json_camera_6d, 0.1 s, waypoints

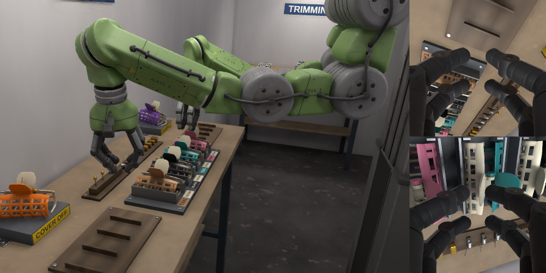R -60 -36 1093, -13 99 2, -21 -1 -98, 14, tips 18 -15 147, 18 15 146, -18 15 147, -18 -16 146. L -179 56 717, 0 86 51, -100 4 -7, 15, tips 19 15 146, 18 -16 147, -18 -16 147, -18 16 147. Base. Camera 1333, 4 -94 -35
{"right": {"position": [-0.060, -0.036, 1.093], "rotation": [0.969, 0.131, -0.209, -0.210, -0.007, -0.978], "gripper": 0.014, "thumb": [0.018, -0.015, 0.147], "index": [0.018, 0.015, 0.146], "middle": [-0.018, 0.015, 0.147], "ring": [-0.018, -0.016, 0.146]}, "left": {"position": [-0.179, 0.056, 0.717], "rotation": [0.086, 0.506, -0.859, -0.996, 0.042, -0.075], "gripper": 0.015, "thumb": [0.019, 0.015, 0.146], "index": [0.018, -0.016, 0.147], "middle": [-0.018, -0.016, 0.147], "ring": [-0.018, 0.016, 0.147]}, "base": [0.000, 0.000, 0.000]}

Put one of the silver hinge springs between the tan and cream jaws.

{"right": {"position": [-0.069, -0.054, 1.088], "rotation": [0.994, 0.106, -0.035, -0.043, 0.074, -0.996], "gripper": 0.014, "thumb": [0.018, -0.014, 0.147], "index": [0.018, 0.015, 0.146], "middle": [-0.018, 0.015, 0.147], "ring": [-0.018, -0.015, 0.146]}, "left": {"position": [-0.180, 0.056, 0.717], "rotation": [0.093, 0.500, -0.861, -0.996, 0.049, -0.079], "gripper": 0.014, "thumb": [0.019, 0.016, 0.146], "index": [0.018, -0.016, 0.147], "middle": [-0.018, -0.017, 0.147], "ring": [-0.018, 0.015, 0.147]}, "base": [0.000, 0.000, 0.000]}
